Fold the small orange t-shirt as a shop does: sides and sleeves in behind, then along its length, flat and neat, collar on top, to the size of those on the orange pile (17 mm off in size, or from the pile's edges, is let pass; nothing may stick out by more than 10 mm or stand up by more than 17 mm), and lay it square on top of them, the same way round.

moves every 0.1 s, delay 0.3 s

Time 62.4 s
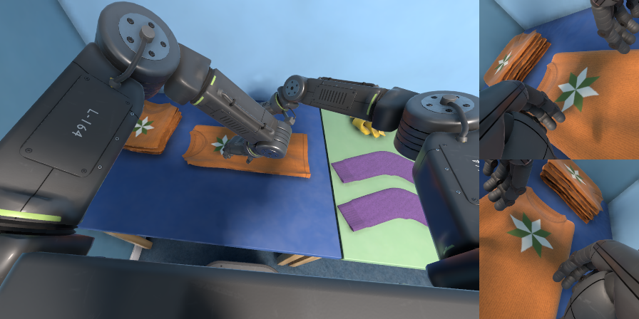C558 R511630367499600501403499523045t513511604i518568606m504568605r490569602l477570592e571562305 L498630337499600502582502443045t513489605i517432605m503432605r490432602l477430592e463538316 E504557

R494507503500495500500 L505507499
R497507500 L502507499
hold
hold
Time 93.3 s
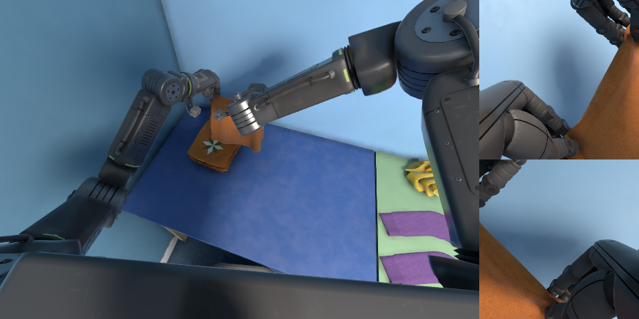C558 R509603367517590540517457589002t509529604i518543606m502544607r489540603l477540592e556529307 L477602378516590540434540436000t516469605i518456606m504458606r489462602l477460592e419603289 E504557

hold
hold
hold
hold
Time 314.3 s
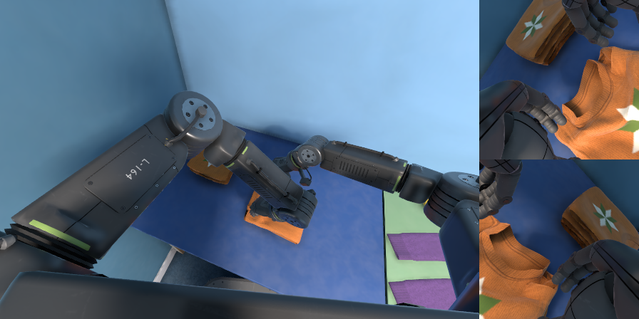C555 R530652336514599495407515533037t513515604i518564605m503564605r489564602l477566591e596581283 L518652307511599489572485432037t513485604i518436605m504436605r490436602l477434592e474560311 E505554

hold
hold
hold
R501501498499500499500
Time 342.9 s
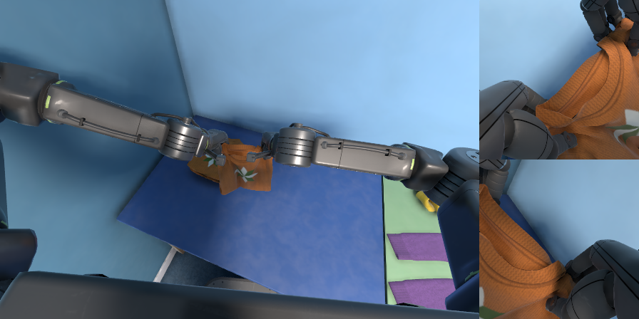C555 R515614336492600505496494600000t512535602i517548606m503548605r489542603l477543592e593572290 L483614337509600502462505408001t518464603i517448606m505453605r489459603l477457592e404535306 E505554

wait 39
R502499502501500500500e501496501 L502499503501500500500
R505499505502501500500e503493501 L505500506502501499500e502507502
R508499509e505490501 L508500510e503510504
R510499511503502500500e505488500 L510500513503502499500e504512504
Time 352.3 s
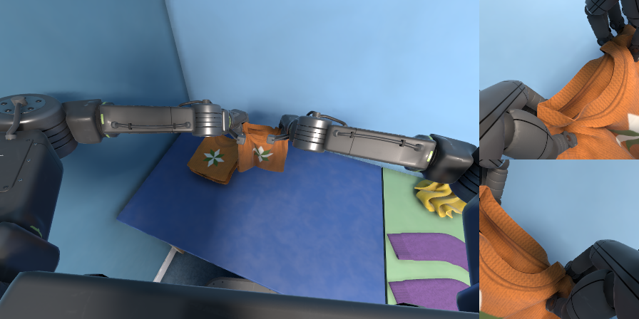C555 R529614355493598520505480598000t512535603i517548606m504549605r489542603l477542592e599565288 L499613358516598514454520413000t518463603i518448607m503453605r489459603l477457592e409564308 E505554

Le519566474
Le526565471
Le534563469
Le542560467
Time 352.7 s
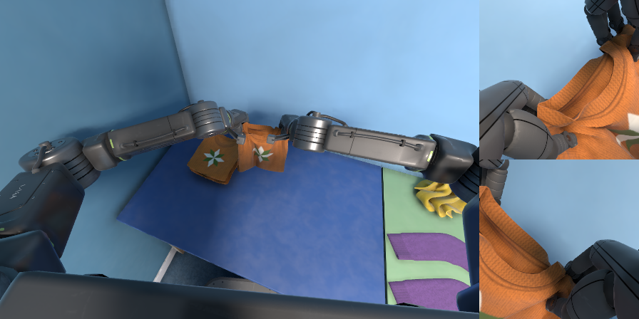C555 R529614355493598520505480598000t512535603i517548606m504549605r489542603l477542592e599565288 L499613358516598514454520413000t518463603i518448607m503454605r489459603l477457592e411584302 E505554

Le551556465
L498500499e552547467
L498501499e540531476
Le524516486
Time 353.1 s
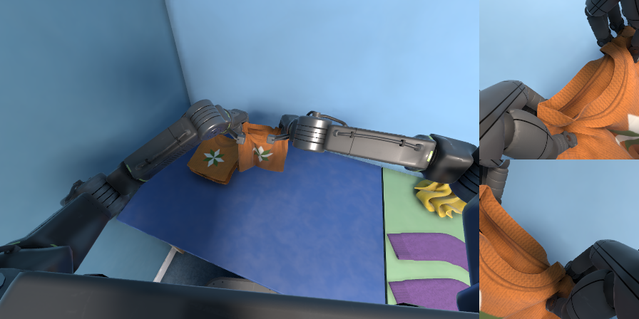C555 R529614355493598520505480598000t512535603i517548606m504549605r489542603l477542592e598565288 L499613358516598514454520413000t518463603i518448607m503454605r489459603l477457592e422603292 E505554

hold
hold
hold
hold
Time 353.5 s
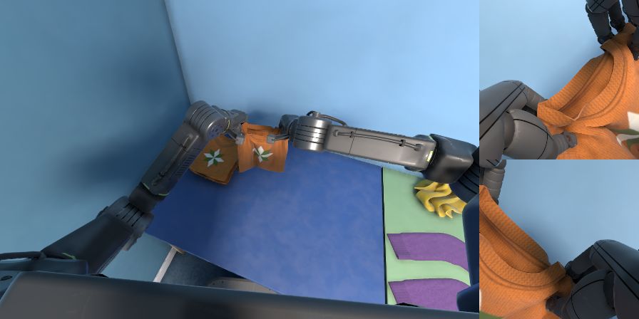C555 R529614355493598520505480598000t512535603i517548606m504549605r489542603l477542592e598565288 L498614358516598514455520413000t518463603i518448607m503454605r489459603l477457592e432611286 E505554

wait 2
R495499500501501500500 L495498501500501500500
R489499501501502500500 L490498504501502500500e486494505
R484499502501503500500 L484498507501504499500e477490507
R480498503502504500500 L480499508501505499500e474489506
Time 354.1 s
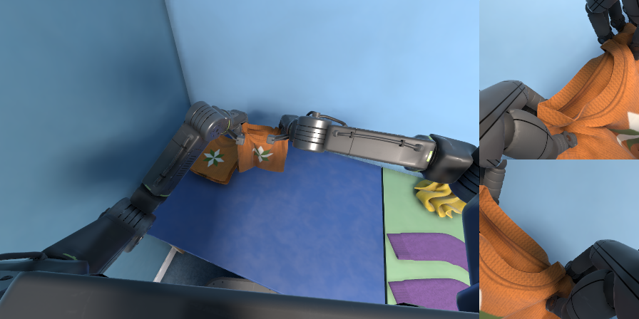C555 R529614355493598520505480598000t512535603i517548606m504549605r489542603l477542592e598566288 L498614358516598514455520413000t518463603i518448607m503454605r489459603l477457592e432611286 E505554

R477498504502505499500 L477499509501505499500
R475498504502506499500 L476499509502505499500
R473499503502506500500e471504518 L475498510502506499500
R472499503502506500500e470499519 L473499510502506499500
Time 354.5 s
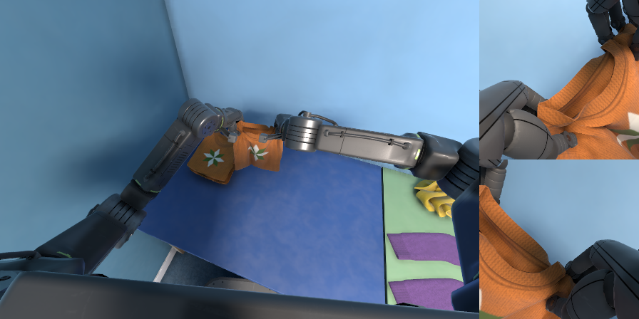C555 R524613356494597522508479597000t512535603i517548606m504549605r489542603l477542592e594567292 L493614361517598514451521415000t518463603i518448607m503454605r489459603l477457592e425608287 E505554

R471499503502507500500e468493520 L472499511502506498500
R470499503502507500500e467489520 L471499510501506499500
R469499503502507500500e463479522 L471499510501506499500
R469499502502506500500t506532480e460471522 L471499509501507499500
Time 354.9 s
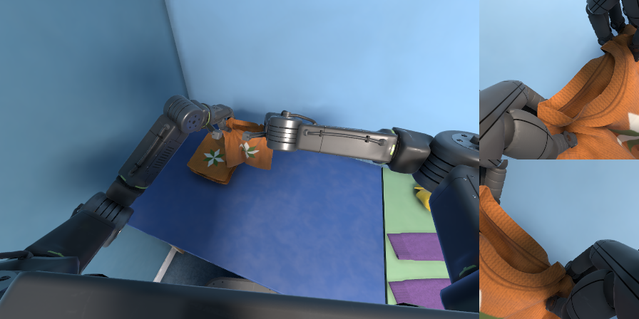C555 R516613357496597524515477596000t512535603i517548606m504549605r489542603l477542592e585567297 L485613364519597515446523419000t518463603i518448607m503454605r489459603l477457592e419606287 E505554

R469499501501506499500i498476488e457465521 L470499508501507499500
R469499499501506499500e453461519 L470499507501507499500
R469499497501507499500i498476488e450462516 L470499504501506499500
R470499495501506500500e453468512 L471499502501505499500
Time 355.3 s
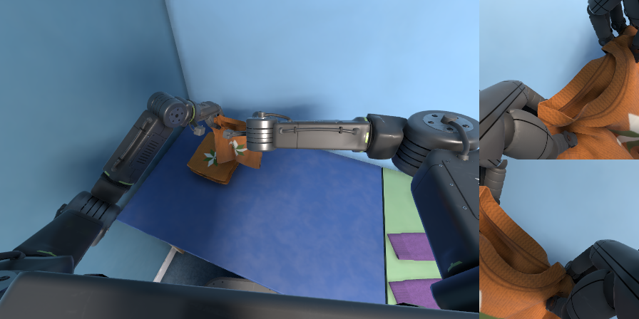C555 R506614359498597526521475595000t512536603i518548606m504549605r489542603l477542592e574560304 L477614367521597515441524423000t519463603i518448607m503454605r489459603l477457592e413603286 E505554

R478498496501505500500e466478507 L479499500501504500500
Re478487503 L488499499
hold
hold
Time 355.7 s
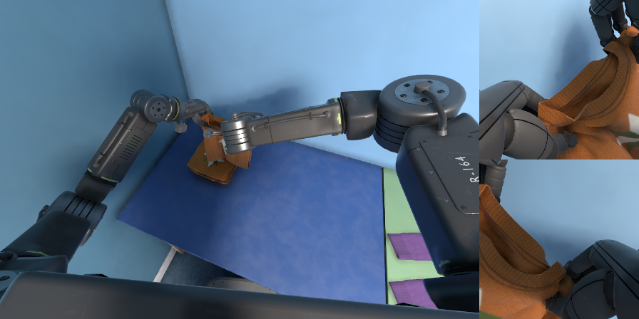C555 R497613358500596527527474593000t512536603i518548606m504549605r489542603l477542592e560549308 L468613369523596514437526427000t519463603i518448607m503454605r489459603l477457592e408601285 E505554

L501498499500500500500
hold
hold
L501499498
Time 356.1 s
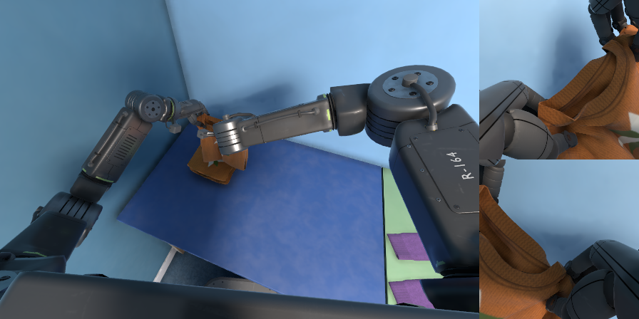C555 R496613358500596527528474592000t512536603i518548606m504549605r489542603l477542592e558548308 L467614369523596514436526428000t519463603i518448607m503454605r489459603l477457592e407601285 E505554

R502499498 L502500498
R503499498 L503500498
hold
L502499498
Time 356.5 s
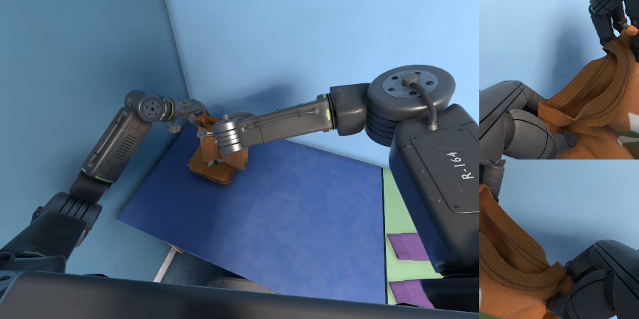C555 R496613358500596527528474592000t512536603i518548606m504549605r489542603l477542592e558548308 L467613369523596514436526428000t519463603i518448607m503454605r489459603l477457592e407601285 E505554

hold
hold
hold
hold
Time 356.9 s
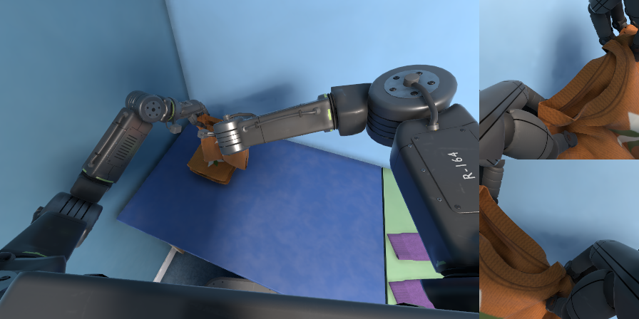C555 R496613358500596527528474592000t512536603i518548606m504549605r489542603l477542592e558548308 L467614369523596514436526428000t519463603i518448607m503454605r489459603l477457592e407601285 E505554

R492499496500501500500e487494501 L493499498500502500500
R483499493501503500500e471488502 L484499496500503500500
R475499491501504500500e461482501 L477499495501504499500
R472499489501505500500e458481499 L474500494501505499500
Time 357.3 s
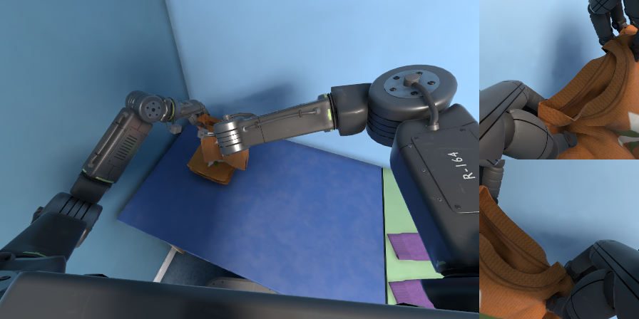C555 R496613358500596527528474592000t512536603i518548606m504549605r489542603l477542592e558548308 L467614369523596514435526428000t519463603i518448607m503454605r489459603l477457592e407601285 E505554

R473500489500505500500e458486498 L475500493
R476499489500504500500e462489497 L478500493500504500500
R480500489500504500500e467491496 L481499493500504500500
R483499490e473493496 L484499494
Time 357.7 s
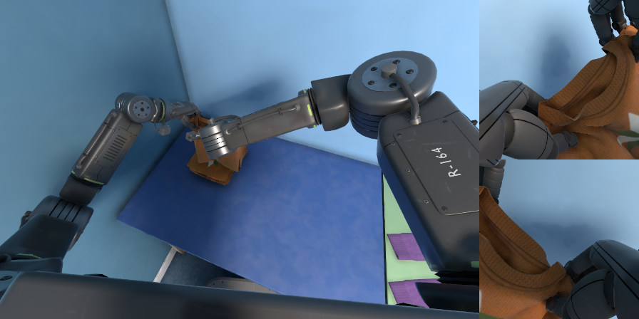C555 R488613355502596528532473591000t512536603i518548606m504549605r489542603l477542592e546542309 L460614367524596514432527431000t519463603i518448607m503454605r489459603l477457592e403599282 E505554

R488500493500502500500e479494496 L489499495
R493499496e487499498 L494499497
hold
hold
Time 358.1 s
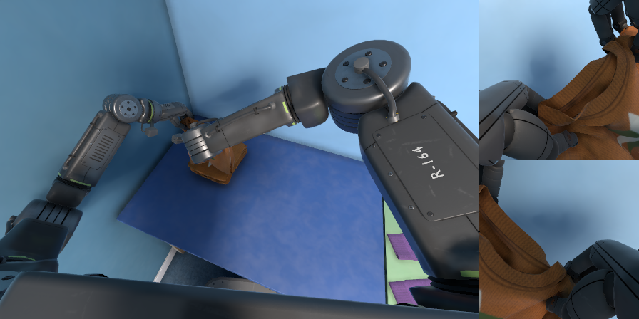C555 R482614353503596527535473590000t512536603i518548606m504549606r489542603l477542592e537539308 L454614366525596513430527434000t519463603i518448607m503454605r489459603l477457592e399598280 E505554

L501499499
hold
R501499498
hold
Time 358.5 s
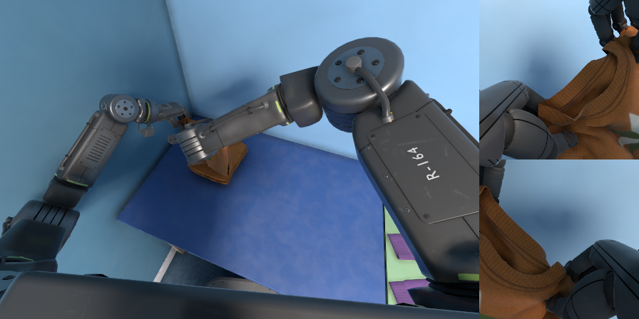C555 R481614352503596527536474590000t512536603i518548606m504549606r489542603l477542592e536539307 L453614366525596513430527434000t519463603i518448607m503454605r489459603l477457592e399598280 E505554

hold
hold
hold
hold
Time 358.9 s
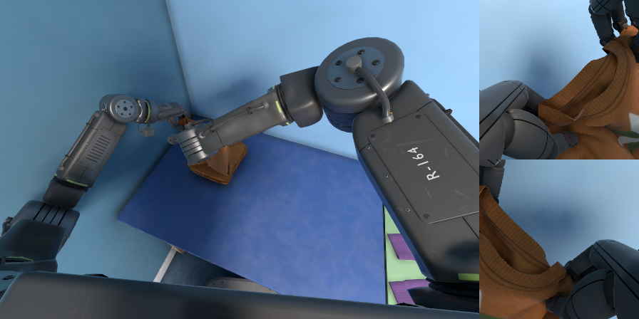C555 R481614352503596527536474590000t512536603i518548606m504549606r489542603l477542592e536539307 L453614366525596513430527434000t519463603i518448607m503454605r489459603l477457592e399598280 E505554

hold
hold
hold
hold
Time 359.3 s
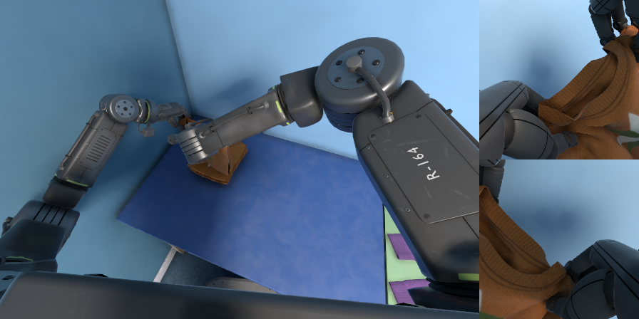C555 R481614352503596527536474590000t512536603i518548606m504549606r489542603l477542592e536539307 L453614366525596513430527434000t519463603i518448607m503454605r489459603l477457592e399598280 E505554

R500499496 L500499495
R498500492e493496498 L498500492
R497501489e490496498 L497501489
R496502486e488494497 L496502487500501500500
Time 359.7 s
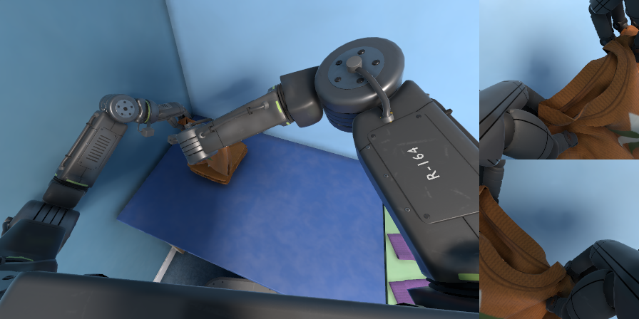C555 R481614352503596527536474590000t512536603i518548606m504549606r489542603l477542592e536539307 L453614366525596513430527434000t519463603i518448607m503454605r489459603l477457592e399598280 E505554

R496503486e488496497 L496503486
R496504486e488497497 L496504486
R496506488e488499497 L496506487
R496508489 L496507489
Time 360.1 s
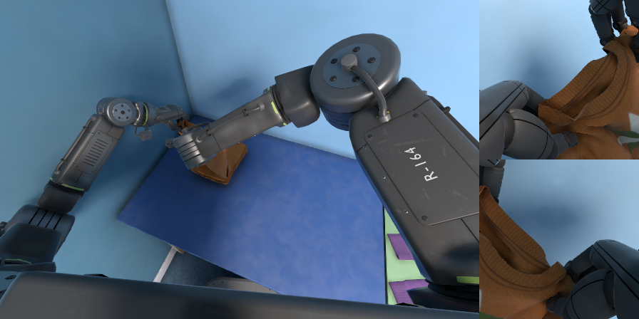C555 R480615349503596527536474590000t512536603i518548606m504549606r489542603l477542592e533537307 L452615362525596513430527434000t519463603i518448607m503454605r489459603l477457592e397598277 E505554

R497509491 L497509491
R498509493 L498509493
R501507498 L501508498
R503506503 L503506503
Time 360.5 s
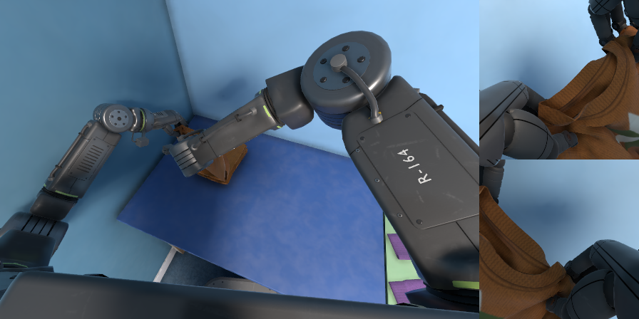C555 R478617346503596527536474590000t512536603i518548606m504549606r489542603l477542592e530537306 L450617359525596513430527434000t519463603i518448607m503454605r489459603l477457592e395599273 E505554

R505505508e506511503 L505505508
R507505510e508514504 L507504510
R508505512e510514504 L508505512
R508505513e511515504 L508505513
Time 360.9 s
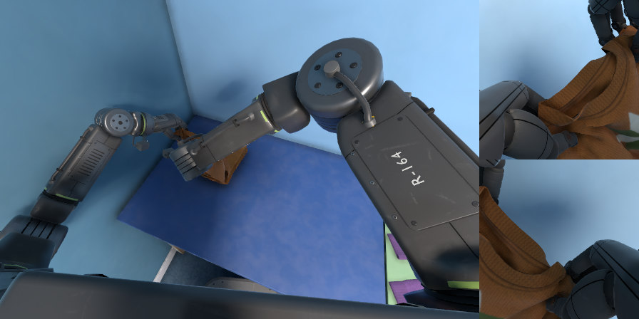C555 R478619346503596527536474590000t512536603i518548606m504549606r489542603l477542592e530539306 L451619360525596512430527434000t519463603i518448607m503454605r489459603l477457592e396600273 E505554

R508506514e512518504 L508506514
R508507515e512521504 L508507515
R509508516e514522504 L509508516
R510509518e513524503 L509509517e511501511
